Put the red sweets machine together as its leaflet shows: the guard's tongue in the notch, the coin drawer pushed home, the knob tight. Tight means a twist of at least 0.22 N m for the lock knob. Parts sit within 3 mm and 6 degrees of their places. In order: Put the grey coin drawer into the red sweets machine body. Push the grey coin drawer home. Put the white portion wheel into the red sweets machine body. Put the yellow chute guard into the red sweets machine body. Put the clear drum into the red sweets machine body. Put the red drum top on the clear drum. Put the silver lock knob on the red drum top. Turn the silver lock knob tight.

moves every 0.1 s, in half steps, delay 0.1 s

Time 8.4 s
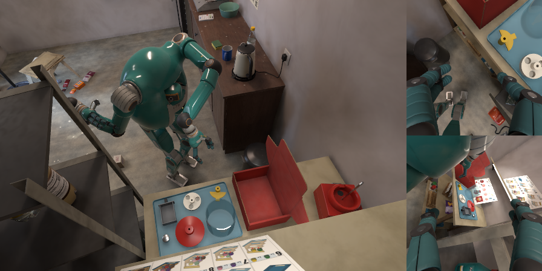C555 R371710414586524456497415447126t500425646i512574647m488574647e350763452 L483752399536591480451500413084t500551645i512450647m488450647e495678473

B508501485
B515502472
B522502461
B527503451
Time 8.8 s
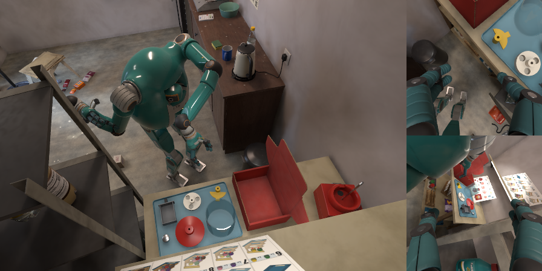C555 R369710416585524453495415448126t500425646i512574647m488574647e351763454 L481752396535591479447500415084t500551645i512450647m488450647e497678469

B532503442
B535503434
B538503428
B541503424
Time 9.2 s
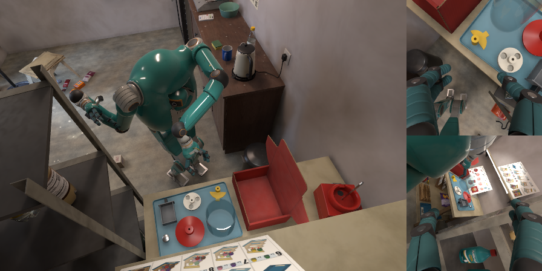C555 R368710419575524438485415450126t500425646i512574647m488574647e357763460 L474752379530591473433500426084t500551645i512450647m488450647e503678449

B542503422
B542503421
B542503422
B540503425
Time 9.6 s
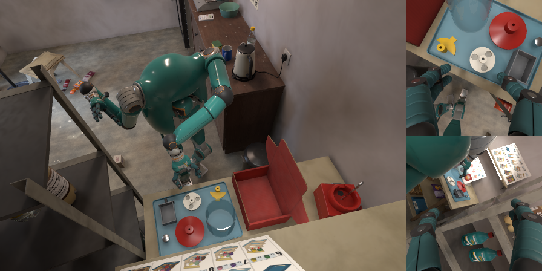C555 R368710423558524422474415454126t500425646i512574647m488574647e366763466 L462752360523591467418500443084t500551645i512450647m488450647e506678422

B537503430
B534502437
B530502445
B525502454
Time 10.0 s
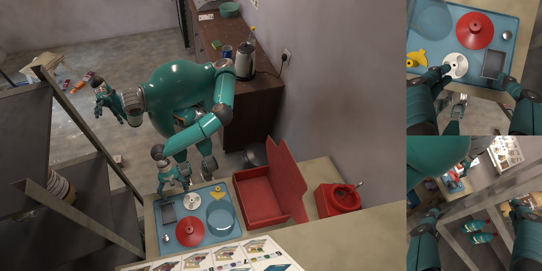C555 R368710427541524412465415461126t500425646i512574647m488574647e375763469 L446752346516591462407500462084t500551645i512450647m488450647e503678397

B519502464
B513502475
B507501486
hold
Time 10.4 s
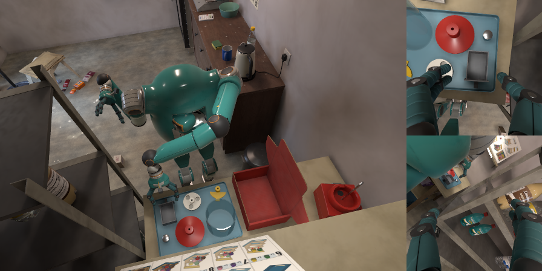C555 R368710429530524408461415465126t500425646i512574647m488574647e380763470 L437752339511591461404500473084t500551645i512450647m488450647e499678384

hold
hold
hold
hold
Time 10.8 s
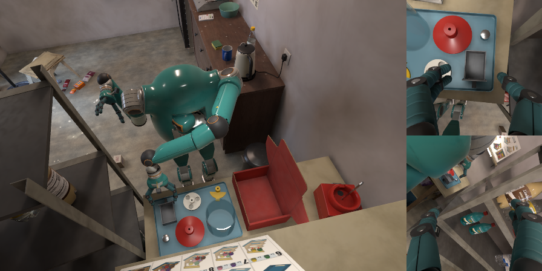C555 R368710430530524408460415465126t500425646i512574647m488574647e380763470 L436752339511591461404500474084t500551645i512450647m488450647e498678383

hold
hold
L498514500
L496532501
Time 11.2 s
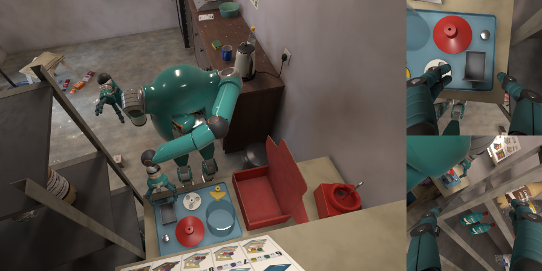C555 R368710430530524408461415465126t500425646i512574647m488574647e380763470 L436752339511591461404500474084t500551645i512450647m488450647e498678383

L494556501
L494572499
L496582499500498500500
L497578494
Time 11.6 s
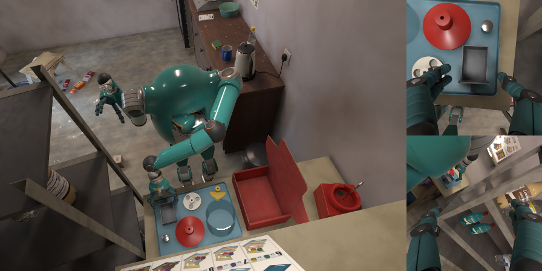C555 R368710430530524408461415465126t500425646i512574647m488574647e380763470 L435763339511591461404500474084t500551645i512450647m488450647e496685383

L499560494
L501540496
L502518498
hold
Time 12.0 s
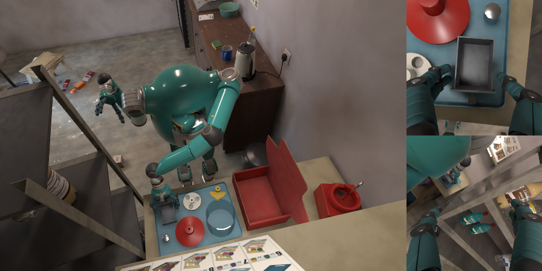C555 R368710430530524408461415465126t500425646i512574647m488574647e380763470 L435777338511591461404500473084t500551645i512450647m488450647e493693384

hold
Lt500496500i500503500m500503500
L500500500500500502500t500488500i500511500m500511500
hold
Lt500491500i500511500m500511500
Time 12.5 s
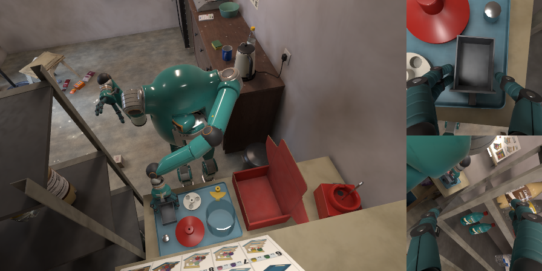C555 R368710430530524408461415465126t500425646i512574647m488574647e380763470 L435777338511591461404500473072t500545645i512456647m488456647e493694384

Lt500495500i500505500m500505500
Lt500499500i500506499m500506499
Lt500487498i500514498m500514498
Lt500475495i500522496m500522496
Lt500472493i500522495m500522495
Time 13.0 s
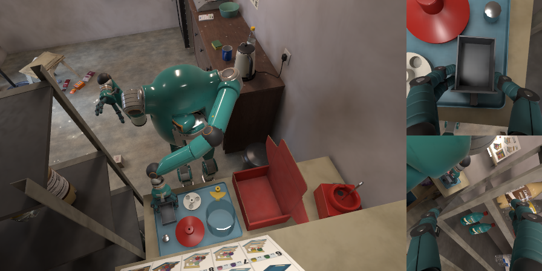C555 R368710430530524408461415465126t500425646i512574647m488574647e380763470 L435777338510591461404499473064t500542646i512462647m488461647e493694384

Lt500470493i500524495m500524495
hold
Lm500524495
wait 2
L500492500
L500482500
L502466502
L511452502
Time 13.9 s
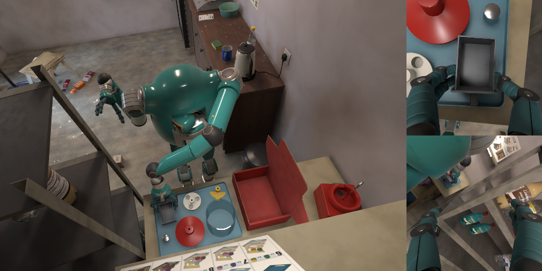C555 R368710430530524408461415465126t500425646i512574647m488574647e380763470 L435775338511591461404499473062t500541645i512463647m488462647e494693384

L525440504500502500500
L542436509502502498500
L563434514502502498500
L578434515502504498500
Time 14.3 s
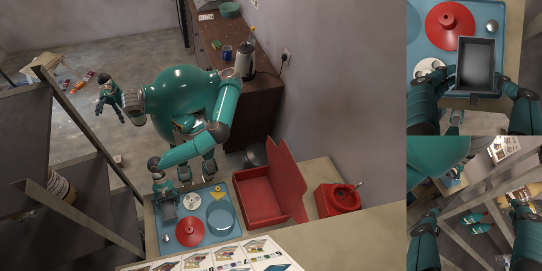C555 R368710430530524408460415465126t500425646i512574647m488574647e380763470 L439765339510591461404500474062t500541645i512463647m488462647e501684382

L584432518501504496500
L585430520501504496500
L585430520501504494500
L585430520501504494500
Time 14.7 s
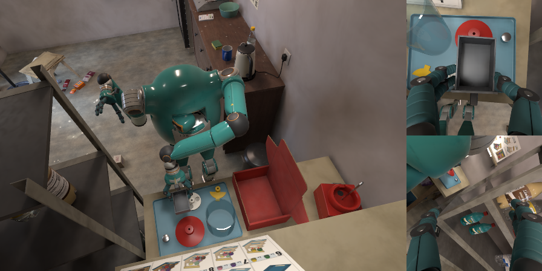C555 R368710430530524408461415465126t500425646i512574647m488574647e380763470 L455751343511591461403502476062t500541645i512463647m488462647e520671382

L585428520501502494500
L585428520501502494500
L585428522499504492500e574446540
L583428523499504494500e573448547
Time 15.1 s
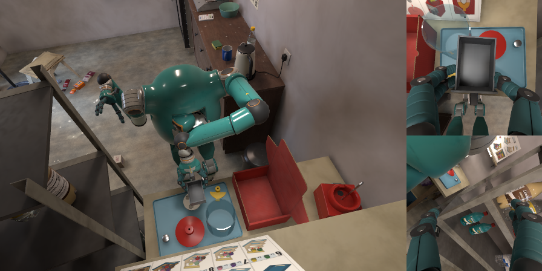C555 R368710430530524408461415465126t500425646i512574647m488574647e380763470 L476734348514591461402506479062t500541645i512463647m488462647e537659388

L583428523499504494500
L585430524
L585430524497502496500
L585432524497504496500
